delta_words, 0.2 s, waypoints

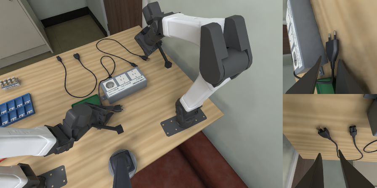R 37 534 564, -31 82 49, -71 14 -69, 31. L -127 602 289, 29 56 78, -19 83 -52, 30. Camera 631, 0 85 53, 100 0 0

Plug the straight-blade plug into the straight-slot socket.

R left 12 down 15 away 26 tipnear 10 ccw 5 tipright 9 open 1 L left 8 up 14 near 13 tipnear 3 tipleft 1
